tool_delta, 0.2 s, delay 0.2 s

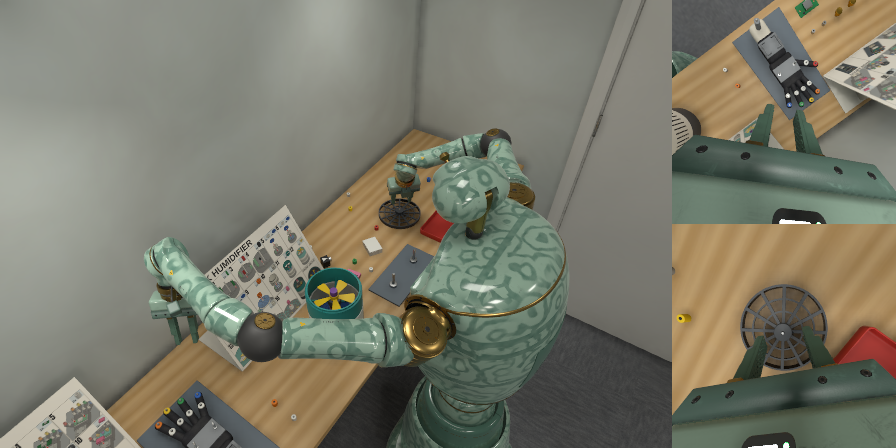R 176 1173 1334, -2 96 27, 99 -2 14, 51. L -401 931 607, 2 94 -34, -100 -1 -8, 28. Base. Camera 1251, -4 69 72, 100 6 0

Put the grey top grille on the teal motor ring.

R499500506500500500500 L500500500 B500500500
